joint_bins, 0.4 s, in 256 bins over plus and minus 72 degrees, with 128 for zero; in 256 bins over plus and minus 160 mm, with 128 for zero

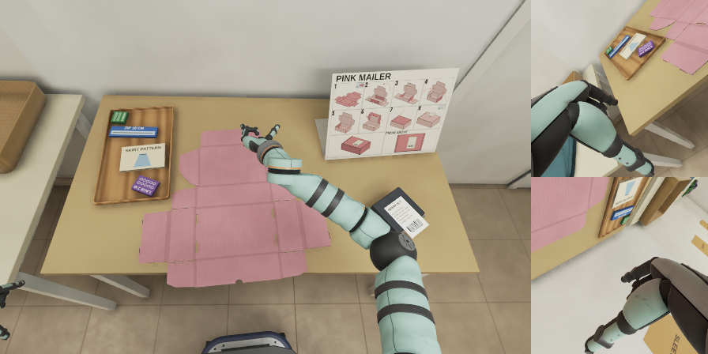R joints 63 34 -48 83 28 -47 -28, 700 -90 255, 93 -29 -22, 25 95 -20, 60, tips 13 -11 103, 13 87 104, 5 37 63. L joints -49 73 52 134 94 -69 40, 295 448 226, 0 0 -100, -100 0 0, 60, tips 13 11 103, 13 -88 104, 5 -37 62. Torso joints 282. Base. Camera 181 -32 897, 49 -8 -87, -10 -99 4

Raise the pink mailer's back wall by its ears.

107 125 166 120 182 93 145 191 128 128 128 128 128 128 128 128 128 128 128 128 128 128 128 128 191 128 128 128 128 128 128 128 128 128 128 128 128 128
